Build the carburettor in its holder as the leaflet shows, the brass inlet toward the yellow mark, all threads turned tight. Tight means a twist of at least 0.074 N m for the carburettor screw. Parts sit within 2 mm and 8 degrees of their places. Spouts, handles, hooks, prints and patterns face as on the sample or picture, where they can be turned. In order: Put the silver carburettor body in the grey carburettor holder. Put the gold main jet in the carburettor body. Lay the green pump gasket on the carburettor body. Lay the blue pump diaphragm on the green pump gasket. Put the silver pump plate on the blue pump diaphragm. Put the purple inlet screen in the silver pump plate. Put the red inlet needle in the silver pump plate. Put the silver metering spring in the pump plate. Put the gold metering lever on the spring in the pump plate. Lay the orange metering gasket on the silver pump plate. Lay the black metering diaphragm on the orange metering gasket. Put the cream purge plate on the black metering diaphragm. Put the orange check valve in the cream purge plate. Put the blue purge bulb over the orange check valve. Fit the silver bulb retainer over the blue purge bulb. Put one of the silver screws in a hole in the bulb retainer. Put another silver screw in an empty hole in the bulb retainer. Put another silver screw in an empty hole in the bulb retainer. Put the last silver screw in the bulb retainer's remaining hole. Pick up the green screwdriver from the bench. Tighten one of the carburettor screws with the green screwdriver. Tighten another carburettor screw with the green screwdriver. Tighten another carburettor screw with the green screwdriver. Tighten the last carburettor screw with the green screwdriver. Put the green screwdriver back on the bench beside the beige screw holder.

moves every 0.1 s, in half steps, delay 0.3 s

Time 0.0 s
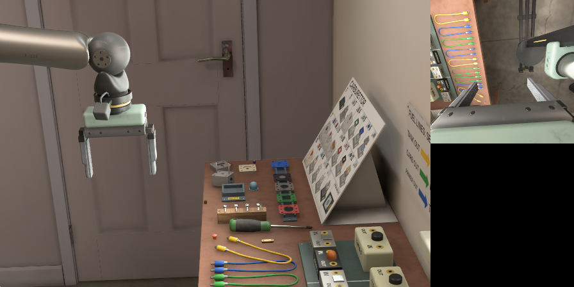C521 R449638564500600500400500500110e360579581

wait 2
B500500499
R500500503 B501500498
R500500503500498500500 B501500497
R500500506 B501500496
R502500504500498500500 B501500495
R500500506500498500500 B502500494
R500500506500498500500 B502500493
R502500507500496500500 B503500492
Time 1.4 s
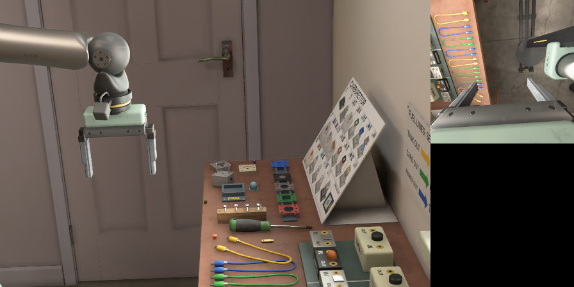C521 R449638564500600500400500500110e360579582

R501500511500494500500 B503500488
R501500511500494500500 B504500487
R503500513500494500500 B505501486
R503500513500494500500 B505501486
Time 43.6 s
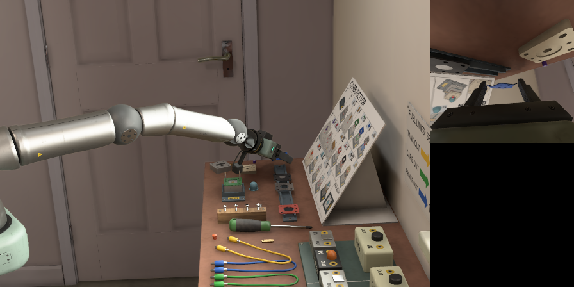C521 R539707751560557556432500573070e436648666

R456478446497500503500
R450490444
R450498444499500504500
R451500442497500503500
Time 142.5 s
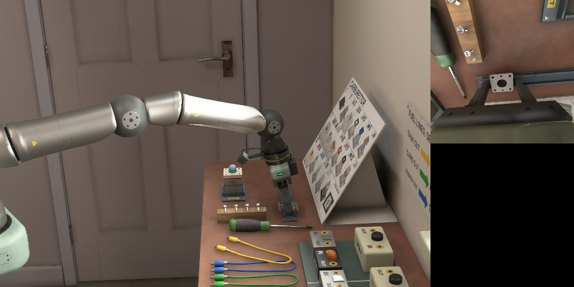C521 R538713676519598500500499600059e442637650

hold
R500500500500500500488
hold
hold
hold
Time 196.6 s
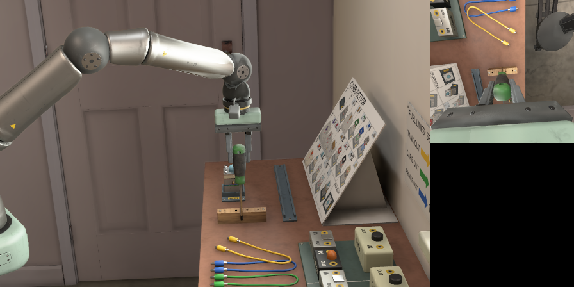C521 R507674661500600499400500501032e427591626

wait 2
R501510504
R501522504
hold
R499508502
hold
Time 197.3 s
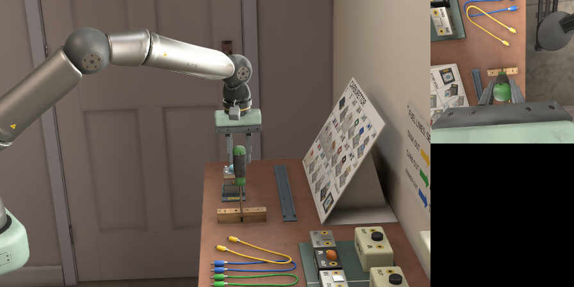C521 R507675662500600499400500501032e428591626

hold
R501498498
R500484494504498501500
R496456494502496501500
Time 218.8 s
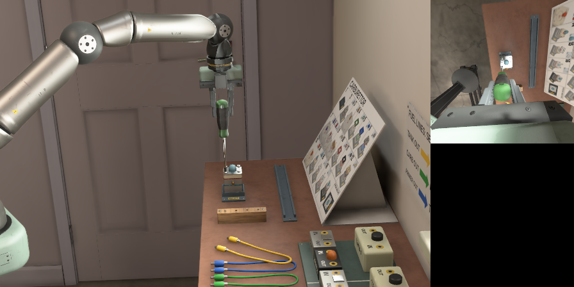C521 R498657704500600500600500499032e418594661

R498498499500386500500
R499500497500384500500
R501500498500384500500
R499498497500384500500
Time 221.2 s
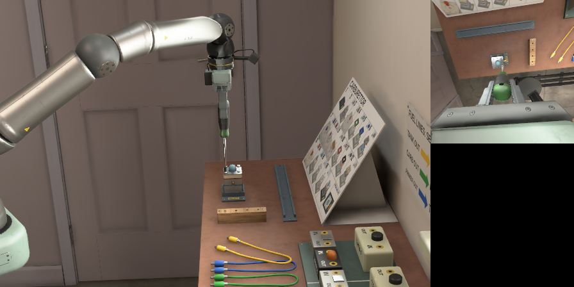C521 R498657703500600500497500400032e429599646

R498506499500614500500
R498506499500614500500
R500506500499614502500
R499506502499614502500
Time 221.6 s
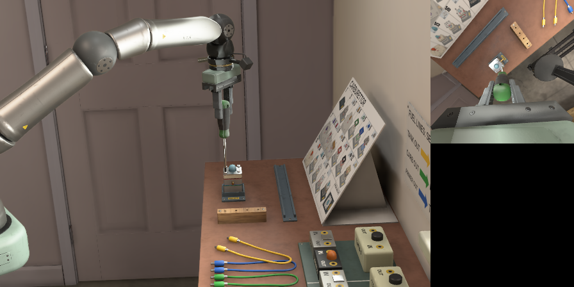C521 R498657703500600500439500420032e427597647

R497506501500614500500
R496506501500614500500
R497506501500616500500
R499506504500614500500
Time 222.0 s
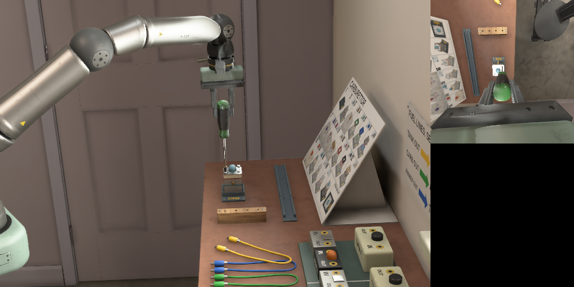C521 R498658703499600500400499505032e425596650

R499506504500614500500
R499506502500614500500
R501506503502614501500e495498509
R501506503500614500500
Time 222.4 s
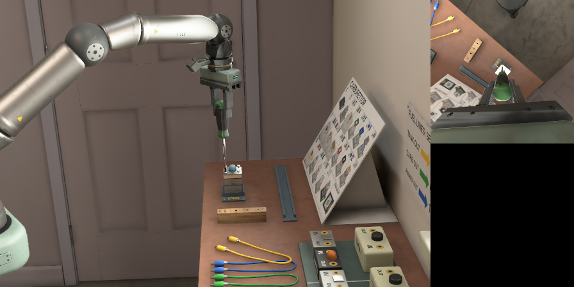C521 R497658703500600500439500579032e422594653

R501506504500614500500
R501506504500614500500
R501506503500614500500
R501506503500616500500
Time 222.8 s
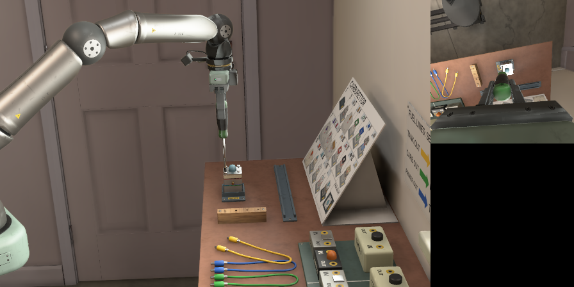C521 R497658703500600500510500600032e421593656

R501506503500616500500
R501506503500606500500
R501506503500566500500
hold
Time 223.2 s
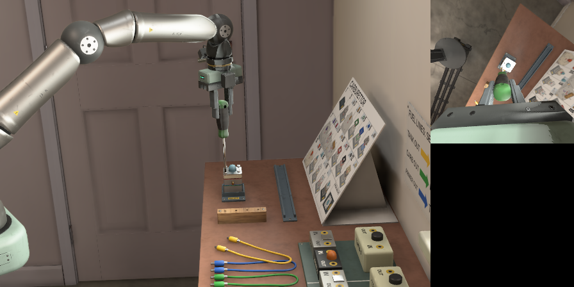C521 R497658704500600500588500548032e419594660

hold
R502506501500502500500
hold
R500504500500498500500
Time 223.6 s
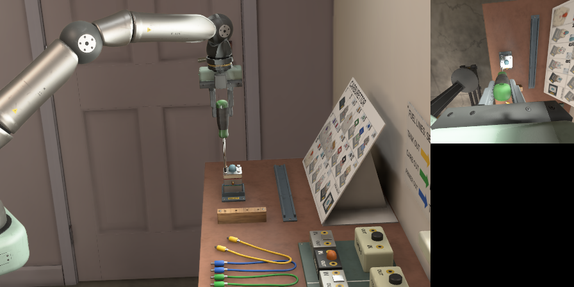C521 R498658704500600500600500500032e418594662

R500496500500484500500
R500488500500464500500
R498486499501430498500
R498492499501400498500
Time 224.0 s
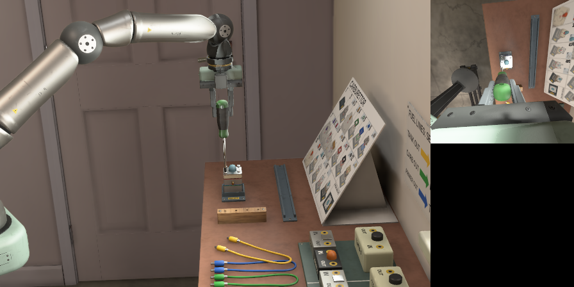C521 R498658704500600500600500501032e418594662

R499498497500386500500
R499500497499384502500
R499500497500384500500
R500500500500384500500
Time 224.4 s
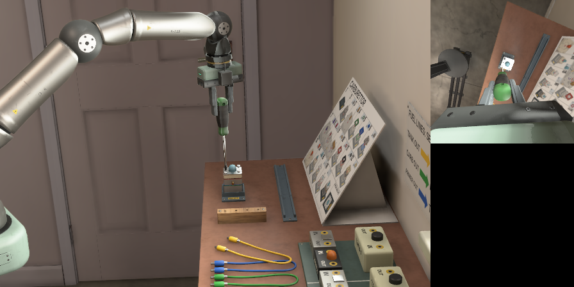C521 R497656704501600500592499540032e418593660

R501498498500384500500
R501498498500384500500
R501498498500384500500e514504478
R501500498500384500500
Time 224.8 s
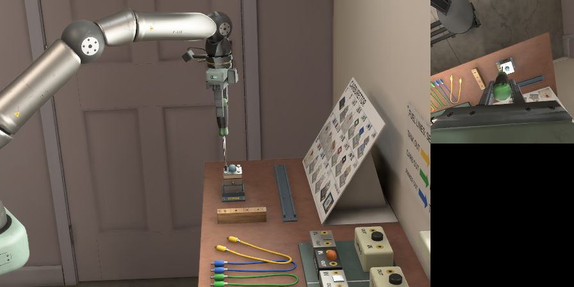C521 R497656703500600500515500599032e420593656

R503500497500384500500
R501498498500384500500
R502498501500384500500
R502500501500384500500
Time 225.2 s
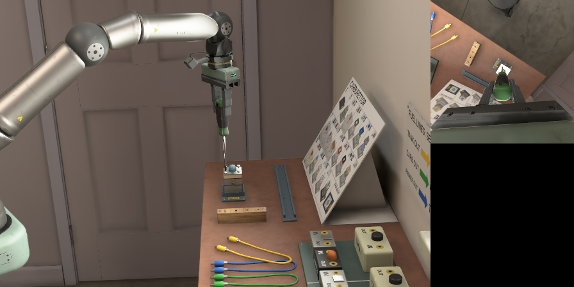C521 R498656703500600500432500573032e423594652

R502500501500384500500
R502498501500384500500
R502498501500384500500
R499500502500384500500
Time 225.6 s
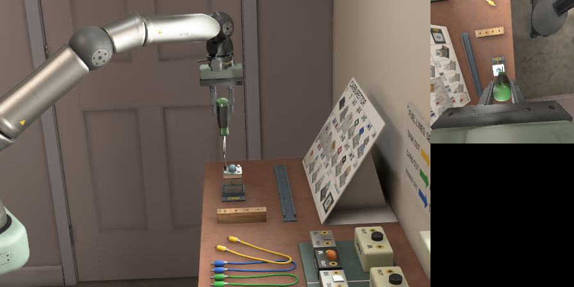C521 R498656703499600500400499493032e425595649

R499500502500384500500
R501500503502390501500
R501508503502422501500
R500516500500468500500
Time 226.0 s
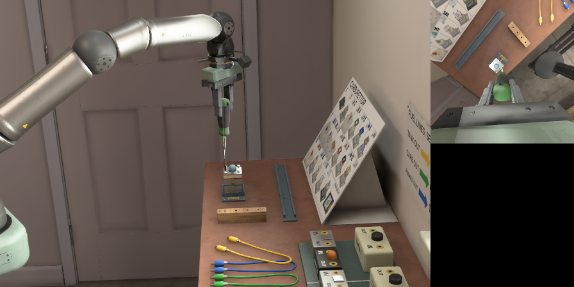C521 R498656703500600499444499417032e427597647

R498512499500532500500
R501506498500588500500
R500506500500612500500
R498506499500618500500e495494507
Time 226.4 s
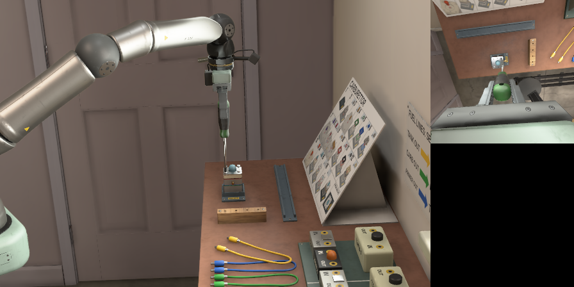C521 R498658703500600500497500400032e429599646

R498506499500618500500
R498506499499618502500
R498506499499618502500
R497506501500618500500
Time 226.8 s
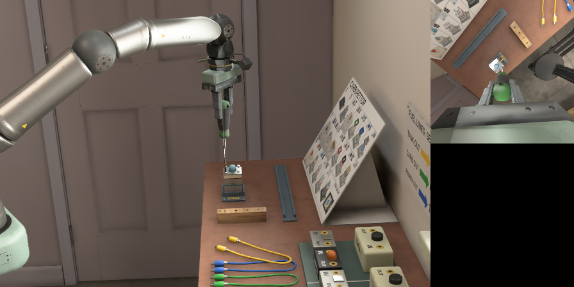C521 R498658703500600500429500429032e427597647

R497506501500618500500
R497506501500618500500
R499506502500618500500
R499506504500618500500
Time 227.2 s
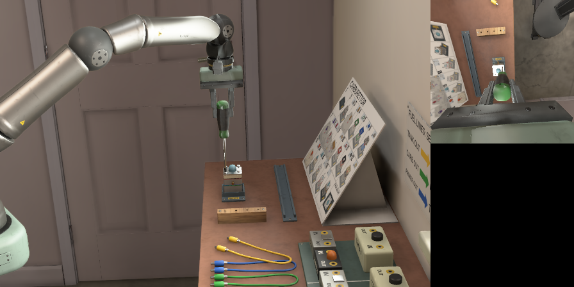C521 R498658703500600500401500511032e425595650

R499506504500618500500
R499506504500618500500
R501506503502620501500
R501506503502610501500
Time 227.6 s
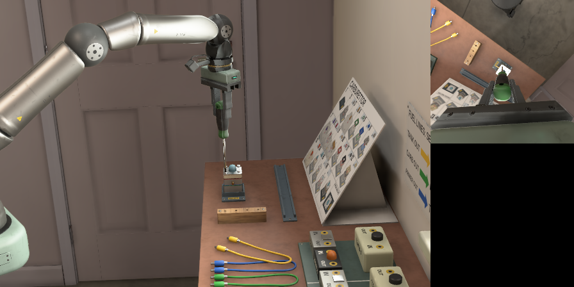C521 R497658703500600500446500584032e422594653

R501506503500568500500
R501506503500526500500
hold
R499506502
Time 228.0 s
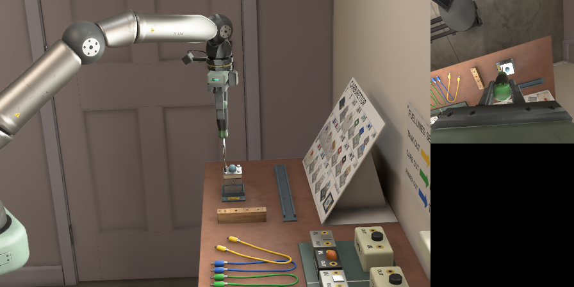C521 R497658703500600501529500596032e420593657

R499504502501498498500
R500496500500484500500
R502488501500464500500
R501486498502432501500
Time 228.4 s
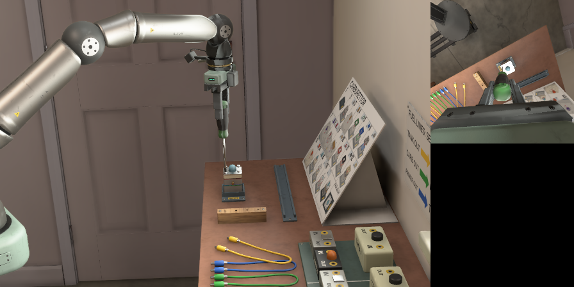C521 R497658703500600500539500592032e420594657

R499494497502402501500
R501500498500390500500
R500500500500390500500
R501498498501390498500e514502479
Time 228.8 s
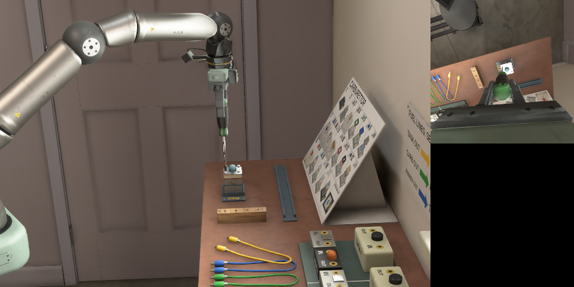C521 R497656703500600501509500600032e420593656

R503498497501388498500
R503498499500388500500
R502498501500388500500
R502500501500388500500
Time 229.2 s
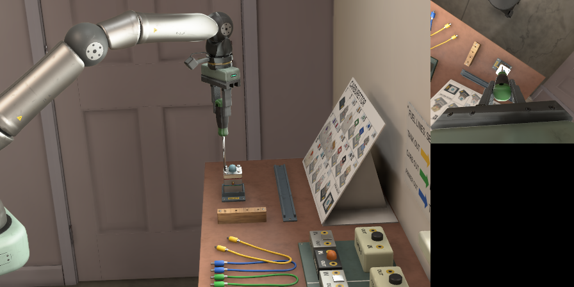C521 R497656703500600500431499573032e422594652

R502500501500390500500
R501500503500390500500
R502498501500388500500
R502498501500388500500
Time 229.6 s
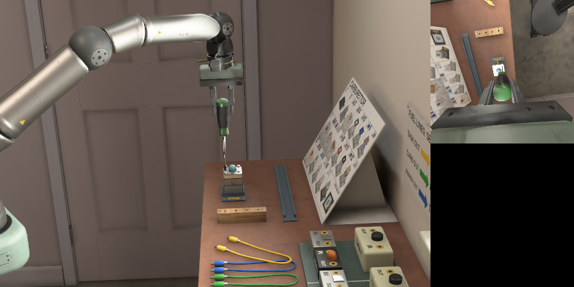C521 R498656703499600500400499495032e425596649

R499502502500396500500
R499510502502436501500
R500516500502486501500
R501512498500540500500
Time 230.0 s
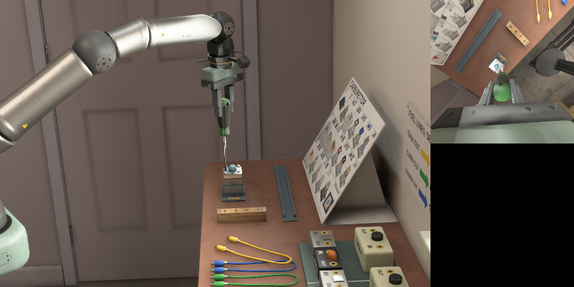C521 R498656703499600500439499421032e427598648

R498506499500582500500
R498506499500602500500
R498506499499606502500
R498506499499604502500
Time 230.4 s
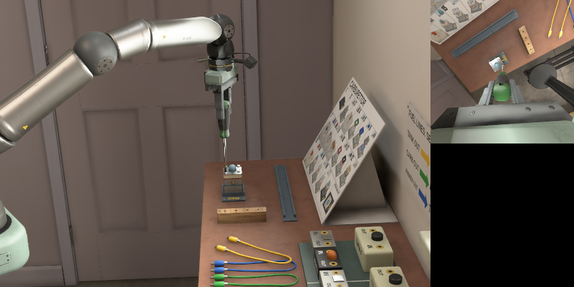C521 R498658703500600500451500413032e428598647

R497506501499604502500
R497506501500606500500e495496507
R497506501499606502500
R497506501499606502500
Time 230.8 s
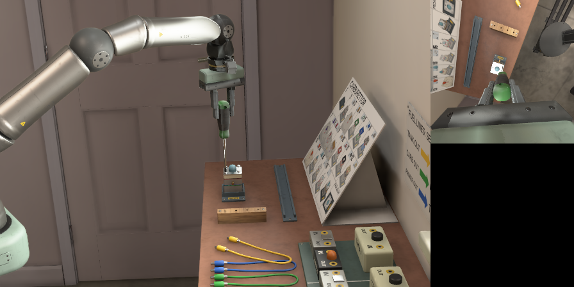C521 R498658703500600500404500471032e425596649

R497506501500604500500
R497506501500606500500
R499506502500606500500
R499506504500606500500
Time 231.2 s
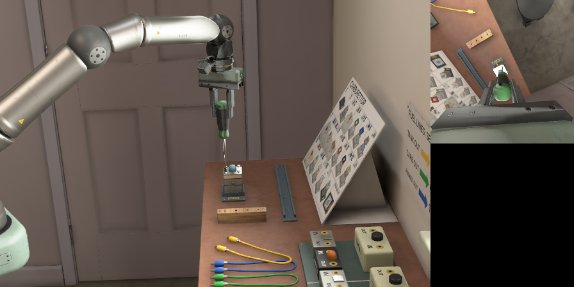C521 R498658703500600500408500539032e424595651

R499506502500600500500
R501506503502562501500
hold
R501506503500506500500
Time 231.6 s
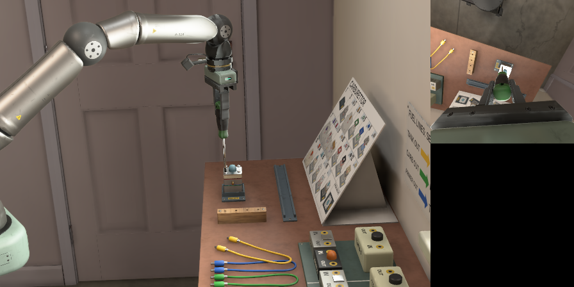C521 R497658703500600500463500593032e421593654

hold
R500506500
hold
R500506500500508500500
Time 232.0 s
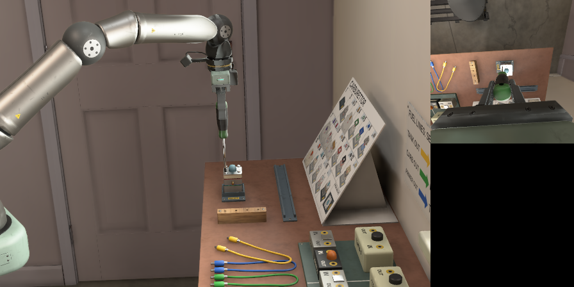C521 R497658703500600500498500600032e421594655

R501506503500534500500
R501506503500562500500
R501506503500576500500
R501506503500572500500
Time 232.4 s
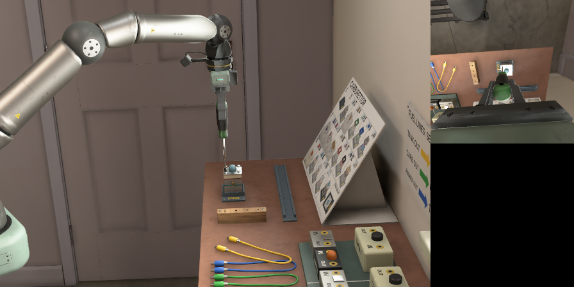C521 R497658703500600500499500600032e420593655

R502506501500546500500
R500506500
hold
hold
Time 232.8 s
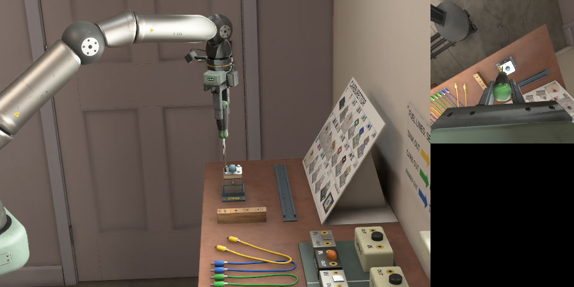C521 R497658703500600500546500589032e419594658

R502506501500540500500
R502506501500572500500
R501506503500552500500
R499506502500520500500
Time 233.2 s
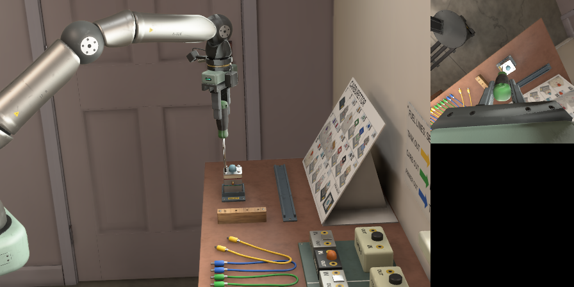C521 R497658703500600500552500586032e419593658

R500506500
hold
R502506501500510500500
R502506501500540500500
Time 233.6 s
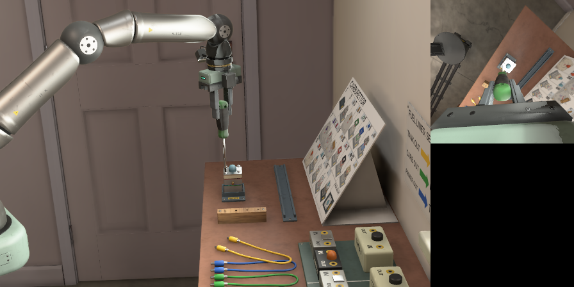C521 R497658704500600500577500564032e419594659

R502506501500566500500
R502506501500550500500
R500506500500522500500
R500506500
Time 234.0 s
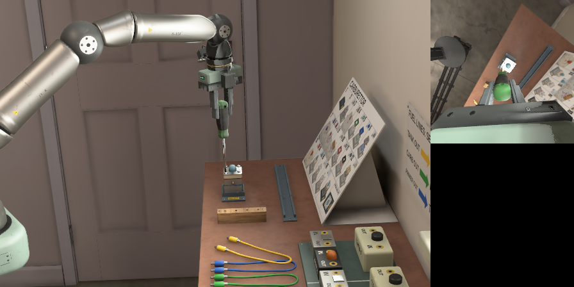C521 R497658704500600500584500554032e418594660

hold
R502506501500510500500
R502506501500540500500
R502506501500566500500
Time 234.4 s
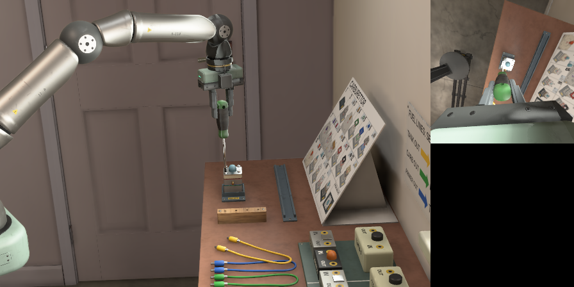C521 R497658704500600500594500535032e418594661

R502506501500550500500
hold
R500506500500516500500
hold
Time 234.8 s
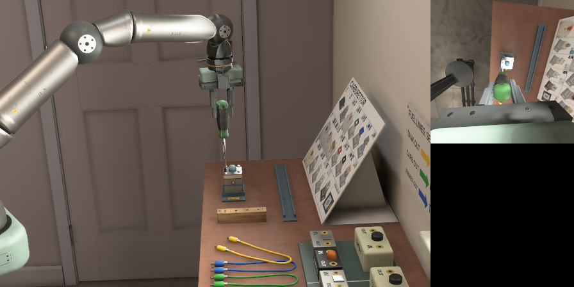C521 R498658704500600500598500517032e418594662

hold
R501488498500498500500
R501472498500474500500
R502466501500434500500
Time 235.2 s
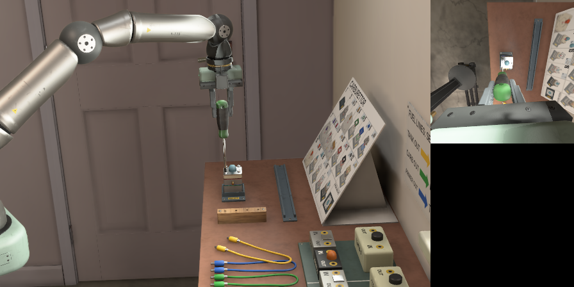C521 R497658704500600500600500508032e417594662

R504476506500400500500
R514484514500388500500
R517482517500384500500
R519488519501384496500
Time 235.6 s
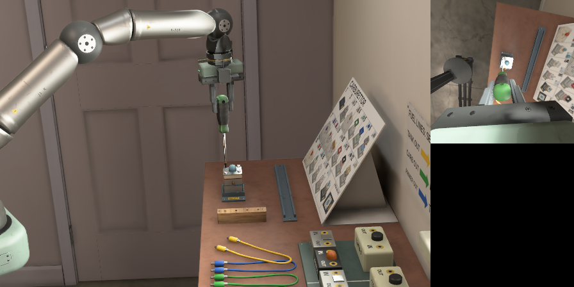C521 R498653704500600500594500533032e418594661

R520498520502384494500
R517506519500384494500
R514516514500384494500
R508520507498384493500
